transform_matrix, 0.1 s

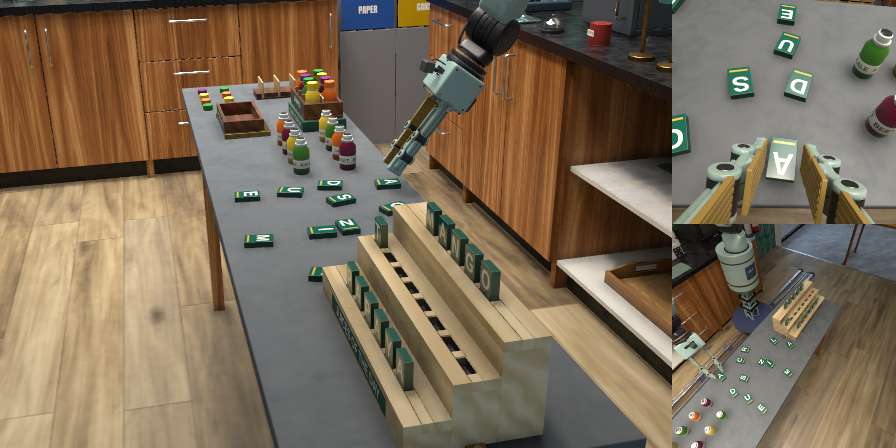R 520 -800 62, 58 -7 -81, -11 -99 0, 40. Camera 1034 858 642, -20 -90 -39, -97 23 -2
matrix: 0.804 -0.112 0.584 0.520 -0.090 -0.994 -0.067 -0.800 0.588 0.001 -0.809 0.062; gripper: 0.040

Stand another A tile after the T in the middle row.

matrix: 0.804 -0.112 0.583 0.520 -0.090 -0.994 -0.067 -0.800 0.587 0.001 -0.809 0.058; gripper: 0.050
